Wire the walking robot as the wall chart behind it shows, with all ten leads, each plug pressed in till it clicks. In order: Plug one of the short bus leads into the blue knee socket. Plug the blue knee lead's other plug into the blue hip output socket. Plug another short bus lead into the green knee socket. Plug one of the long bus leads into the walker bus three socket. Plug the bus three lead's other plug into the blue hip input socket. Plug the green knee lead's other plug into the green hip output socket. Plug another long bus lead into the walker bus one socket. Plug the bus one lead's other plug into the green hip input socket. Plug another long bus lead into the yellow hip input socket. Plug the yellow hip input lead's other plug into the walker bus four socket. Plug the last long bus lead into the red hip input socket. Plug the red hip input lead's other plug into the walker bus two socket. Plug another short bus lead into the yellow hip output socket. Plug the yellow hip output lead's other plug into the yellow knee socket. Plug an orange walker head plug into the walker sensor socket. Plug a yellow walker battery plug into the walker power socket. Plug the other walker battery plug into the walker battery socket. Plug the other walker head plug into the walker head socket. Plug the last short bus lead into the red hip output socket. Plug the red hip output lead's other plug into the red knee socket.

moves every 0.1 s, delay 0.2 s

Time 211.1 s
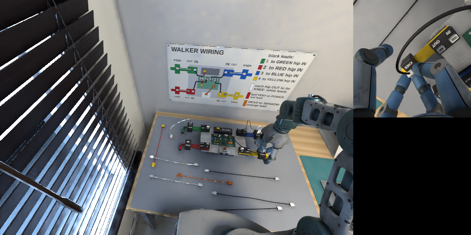C549 R602673349500600500515500599042t500452664i513500658m500513658r484500659e592565292

hold
hold
Rt500505499i497500498m500502501
Ri498500498
R499501498m500501501
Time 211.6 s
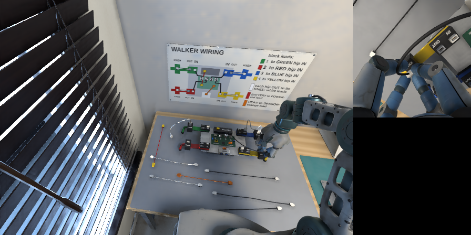C549 R602673349500600500515500599014t500479658i511500659m500512656r483500660e592565292

R499502494i497500497
R499505492i495500496
R499507495i492500496
R499507499
R500504503
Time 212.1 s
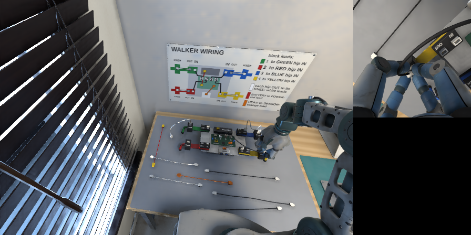C549 R602675347500600500515500599013t500482658i512500658m500514658r483500659e592565292

R501501505
R501500506
R501501506
R501502505
R501502505
